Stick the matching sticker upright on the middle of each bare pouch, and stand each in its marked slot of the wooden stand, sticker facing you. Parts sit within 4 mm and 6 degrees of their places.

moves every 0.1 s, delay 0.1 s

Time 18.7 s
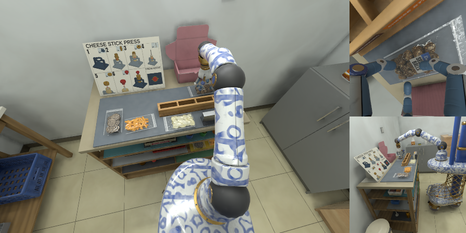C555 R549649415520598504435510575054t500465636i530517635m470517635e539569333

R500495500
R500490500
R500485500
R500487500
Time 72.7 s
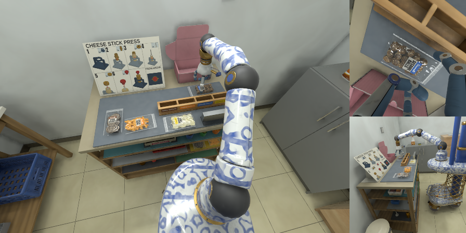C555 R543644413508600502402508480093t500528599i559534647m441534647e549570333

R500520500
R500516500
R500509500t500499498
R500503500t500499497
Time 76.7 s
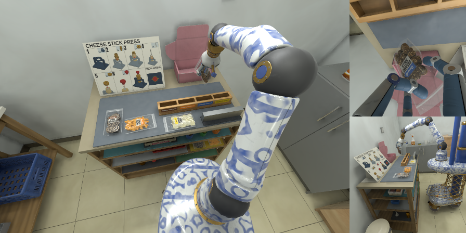C555 R542613410502590544414479546063t500529602i539522646m461522647e548540302

R496505468501529518500
R499507466504527519500
R502509466509523521500
R503510467512520522500
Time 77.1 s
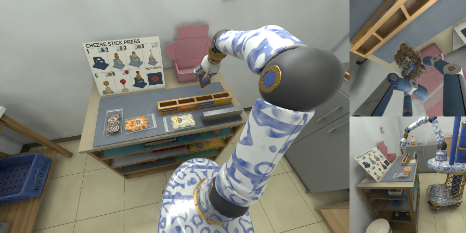C555 R539614398498588547447459575063t500529602i539522646m461522647e545534290

R504509469512515519500
R505508473511511515500
R505508477507508510500
R505506480503504506500
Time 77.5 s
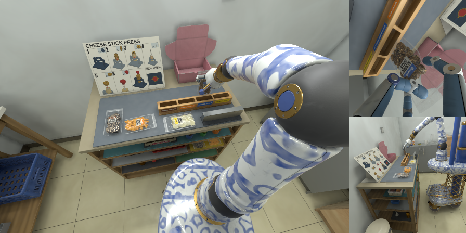C555 R541618384489576564482435573063t500529602i539522646m461522647e540529272

R502504487501501502500
hold
hold
hold
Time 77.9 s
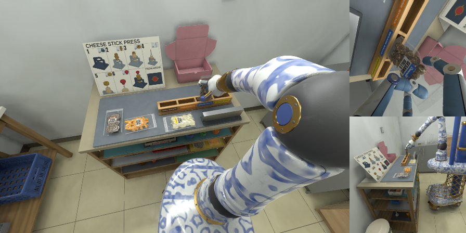C555 R542619380488574566485433573062t500528603i539522646m461522647e538529270

hold
hold
hold
hold
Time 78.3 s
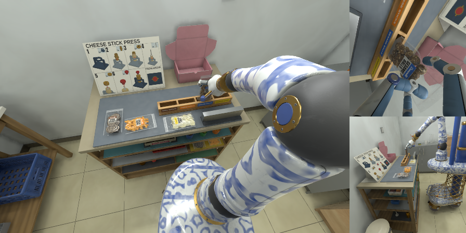C555 R542619380488574566485433573062t500529602i539522646m461522647e538529270

hold
hold
hold
hold
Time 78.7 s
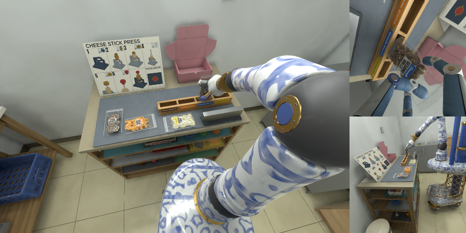C555 R542619380488574566485433573062t500528603i539522646m461522647e538529270

hold
hold
hold
hold
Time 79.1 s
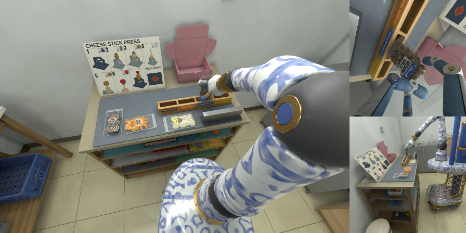C555 R542619380488574566485433573062t500529602i539522646m461522647e538529270

hold
hold
R500501501
R500502502
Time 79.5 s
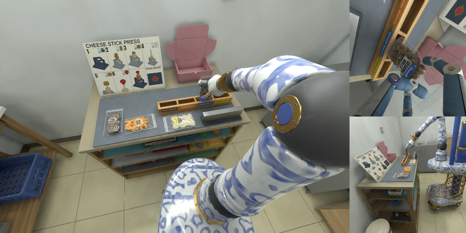C555 R542619380488574566485433573062t500529602i539522646m461522647e539529270

R500503504500499501500
R500504506
R500503505
R500502504
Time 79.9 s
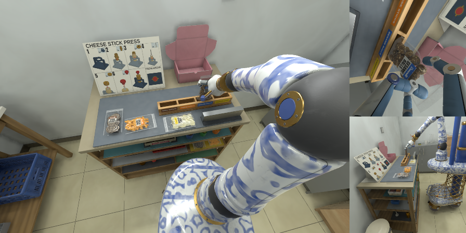C555 R542621382487574566485433573062t500529603i539522646m461522647e541530273

R500501502
hold
hold
hold
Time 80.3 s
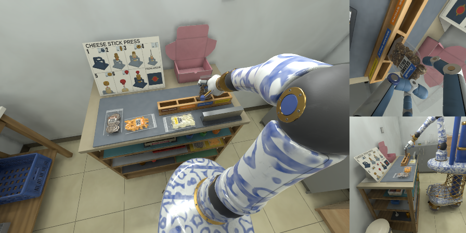C555 R542621383487574566485433573062t500529602i539522646m461522647e541530273

hold
hold
hold
hold
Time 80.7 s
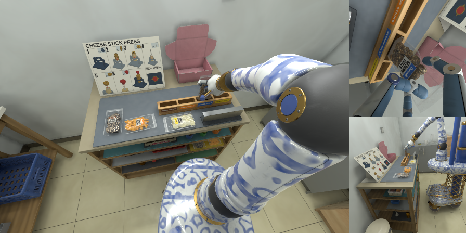C555 R542621383487574566485433573062t500528603i539522646m461522647e541530273

hold
hold
R500503500500499500500
R499507501
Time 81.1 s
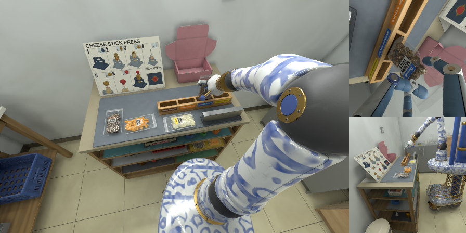C555 R542621383487574566485433573062t500529602i539522646m461522647e542530274

R500510501
R500509500
R500505499
hold
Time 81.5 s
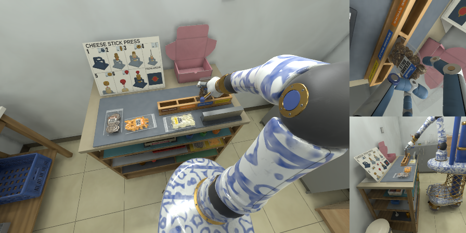C555 R542625383486574566484433572062t500528603i539522646m461522647e544530276

hold
R500500500
hold
hold
R500505500
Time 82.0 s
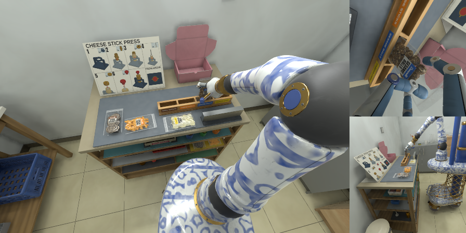C555 R542625383486574566484433572062t500529603i539522646m461522647e544530276

R500509501499501500500
R501512501
R500511500
R500510499
